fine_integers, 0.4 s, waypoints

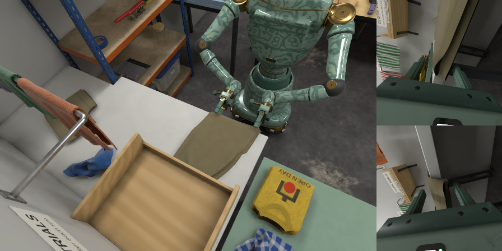R 626 -115 -12, 99 1 -11, -11 -1 -99, 69. L 622 105 -3, 100 1 -8, -8 0 -100, 69. Base. Camera 1225 218 999, -39 -37 -85, -53 84 -12
62619,-11527,-1156,-13001,12734,-11546,6929,62161,10480,-323,-12740,12556,-11657,6939,0,0,0

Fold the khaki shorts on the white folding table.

62836,-11550,-518,-12876,12492,-11772,4429,62231,10464,233,-12548,12403,-11750,4440,-2,-2,0
